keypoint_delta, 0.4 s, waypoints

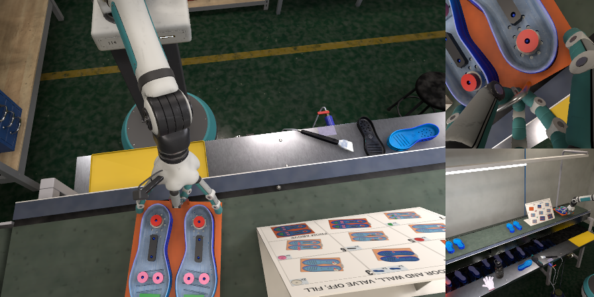R -103 671 192, -2 94 -35, 0 35 94, 0, tips 0 -3 142, 89 -29 145, 6 6 146, -6 6 147, -89 -29 145. Base. Camera 1035, 0 90 43, 100 0 0

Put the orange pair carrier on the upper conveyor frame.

R494533478515494489507503510t500515489i500500500m487482484r515482484l500500500 B500500500
